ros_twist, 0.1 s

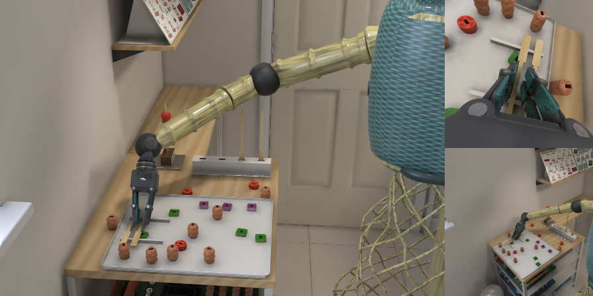R 849 248 39, -9 64 -77, 99 15 0, 19. Base. Camera 213 1756 1049, 22 -88 -43, -97 -24 0

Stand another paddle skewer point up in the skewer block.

twist: {linear: {x: -0.003, y: -0.002, z: -0.003}, angular: {x: 0.00, y: 0.00, z: 0.00}}
gripper: {position: 0.000}
cmd_vel: {linear: {x: 0.000, y: 0.000}, angular: {z: 0.00}}
